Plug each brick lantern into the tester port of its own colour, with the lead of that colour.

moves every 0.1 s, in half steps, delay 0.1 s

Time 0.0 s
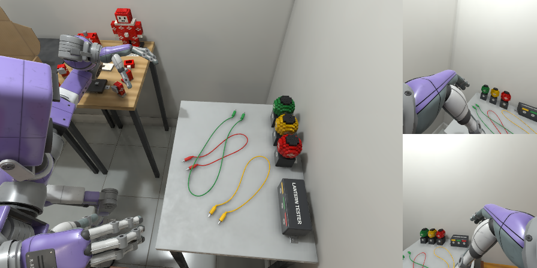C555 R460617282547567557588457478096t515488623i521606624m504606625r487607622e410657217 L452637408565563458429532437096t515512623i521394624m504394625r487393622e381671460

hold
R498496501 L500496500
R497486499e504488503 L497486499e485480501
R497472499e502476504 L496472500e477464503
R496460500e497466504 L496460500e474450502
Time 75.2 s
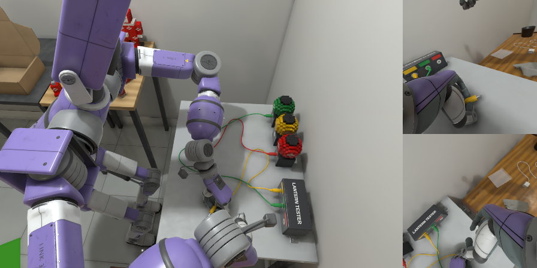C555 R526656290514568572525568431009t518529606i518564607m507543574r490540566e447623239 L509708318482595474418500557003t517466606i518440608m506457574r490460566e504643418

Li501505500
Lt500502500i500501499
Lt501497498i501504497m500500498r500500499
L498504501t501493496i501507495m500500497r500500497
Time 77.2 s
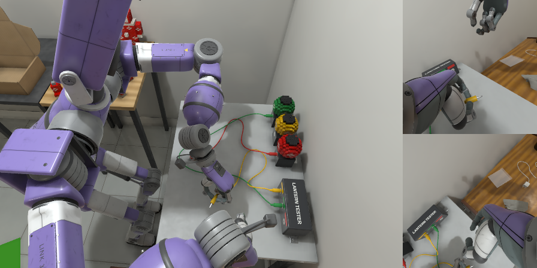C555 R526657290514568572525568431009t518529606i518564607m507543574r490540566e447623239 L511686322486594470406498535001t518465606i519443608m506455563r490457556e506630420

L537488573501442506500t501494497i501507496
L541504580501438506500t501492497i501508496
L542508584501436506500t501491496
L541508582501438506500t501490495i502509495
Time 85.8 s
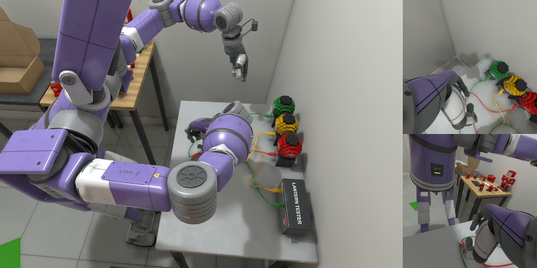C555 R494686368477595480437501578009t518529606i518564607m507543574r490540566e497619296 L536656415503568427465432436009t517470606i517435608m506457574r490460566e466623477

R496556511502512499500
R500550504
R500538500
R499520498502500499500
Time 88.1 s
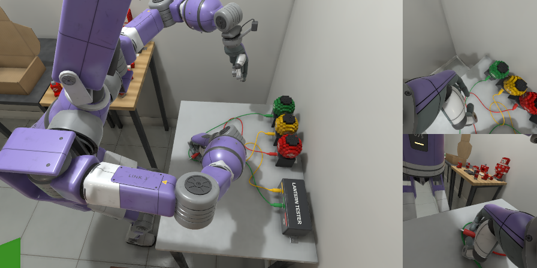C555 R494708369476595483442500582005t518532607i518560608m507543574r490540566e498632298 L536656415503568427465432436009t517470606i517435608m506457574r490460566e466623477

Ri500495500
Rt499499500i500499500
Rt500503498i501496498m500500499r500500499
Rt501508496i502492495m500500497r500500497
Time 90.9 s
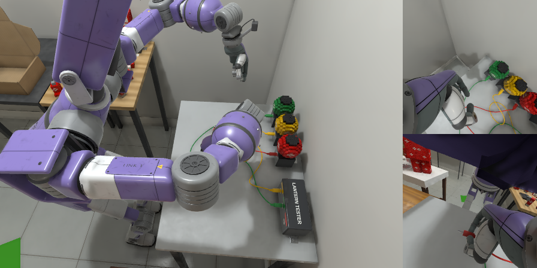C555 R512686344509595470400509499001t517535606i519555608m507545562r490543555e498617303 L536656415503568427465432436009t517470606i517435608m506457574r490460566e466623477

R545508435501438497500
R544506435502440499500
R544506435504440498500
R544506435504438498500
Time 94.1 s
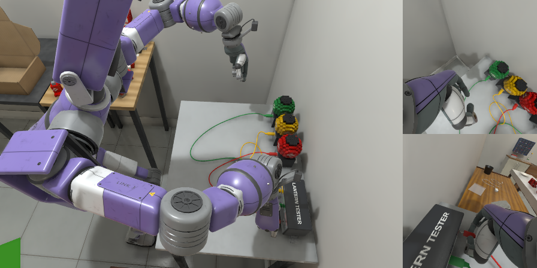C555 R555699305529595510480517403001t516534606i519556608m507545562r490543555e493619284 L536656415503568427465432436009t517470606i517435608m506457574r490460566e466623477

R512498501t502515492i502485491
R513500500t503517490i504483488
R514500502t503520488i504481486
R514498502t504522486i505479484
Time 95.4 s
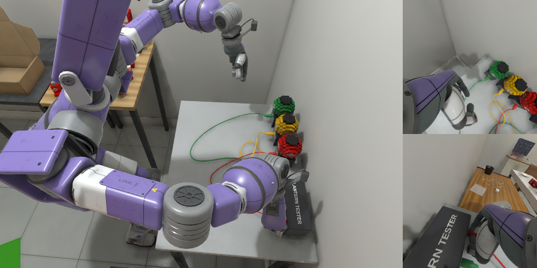C555 R560699305529595510480517403000t512537605i519556608m507545563r490543555e495620286 L536656415503568427465432436009t517470606i517435608m506457574r490460566e466623477

R498498501
R496500500
R496500500
R496500502500500500500
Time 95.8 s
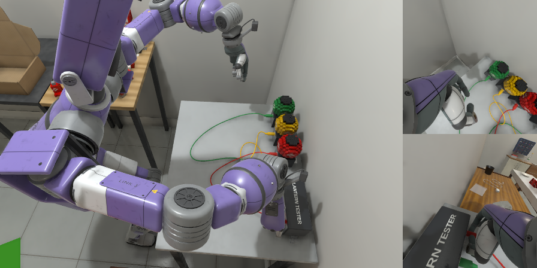C555 R559699305529595510480517403000t514537605i519556608m507545563r490543555e494620286 L536656415503568427465432436009t517470606i517435608m506457574r490460566e466623477

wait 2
R497498499t504514492i503485491
R496494500t499500500i500499500
R491486500t500499500i500501500
R487476500t500499499i500501499
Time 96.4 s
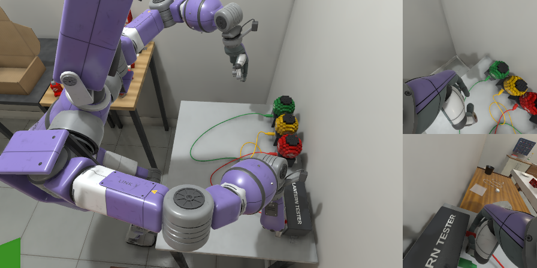C555 R559698305529595510480517403001t514535606i518557609m507545563r490543555e494619285 L536656415503568427465432436009t517470606i517435608m506457574r490460566e466623477

R482464500t500498499i500501499
R480458501t501496500i500505500m500499502r500499502
R471450501t502491502i499510500m500499505r500499505
R461438502t501487502i498514500m500500506r500499506
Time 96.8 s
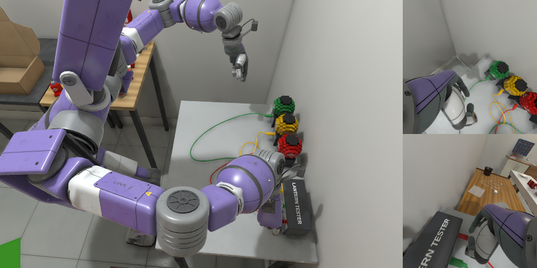C555 R554690305530595510480517403005t514532605i519560608m507544564r490542557e491613280 L536656415503568427465432436009t517470606i517435608m506457574r490460566e466623477

R452434498502498499500t499485502i498516500m500500506r500499505e470452463
R445434492505496497500t499490500m500500505r500499505e461450455
R438440484508494498500t500495500m500499504r500499504
R436448474512492496500t501499499r500499503
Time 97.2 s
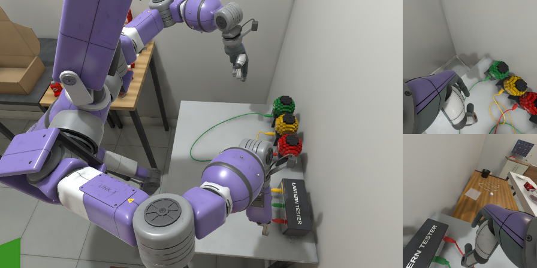C555 R543676304531594513483519403029t514517607i516577608m507544572r490541564e483602270 L536656415503568427465432436009t517470606i517435608m506457574r490460566e466623477

R435454470512490494500m500500502
R440460470512490494500t501500500
R455472478510492497500
R473482487506494499500e467518465
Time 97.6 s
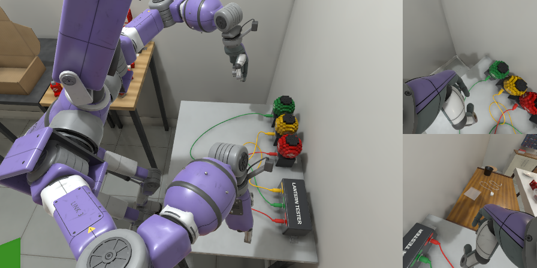C555 R530666298534591524491529405030t516516607i516578608m507544574r490540566e468600255 L536656415503568427465432436009t517470606i517435608m506457574r490460566e466623477

R487492493
R496498497
hold
hold
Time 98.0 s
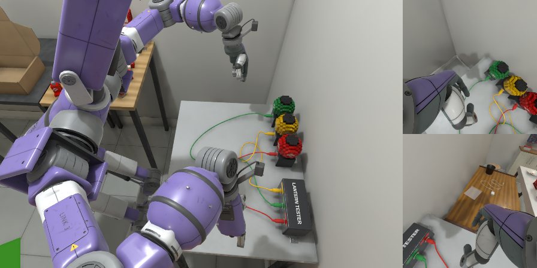C555 R527664297534590527493531405030t516516607i516578608m507544574r490540566e466602253 L536656415503568427465432436009t517470606i517435608m506457574r490460566e466623477

hold
hold
hold
hold
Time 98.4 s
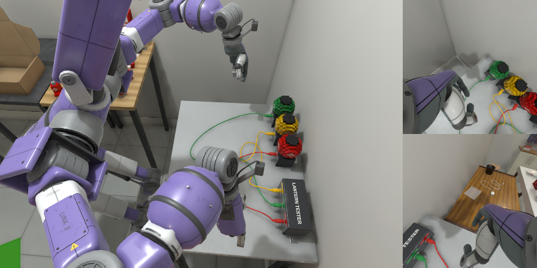C555 R527664297534590527493531405030t516516607i516578608m507544574r490540566e466602253 L536656415503568427465432436009t517470606i517435608m506457574r490460566e466623477

hold
hold
hold
hold
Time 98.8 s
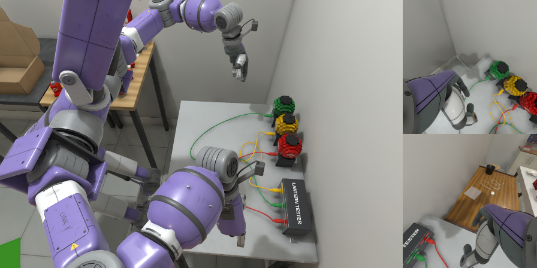C555 R527664297534590526493531405030t516516607i516578608m507544574r490540566e466602253 L536656415503568427465432436009t517470606i517435608m506457574r490460566e466623477

done
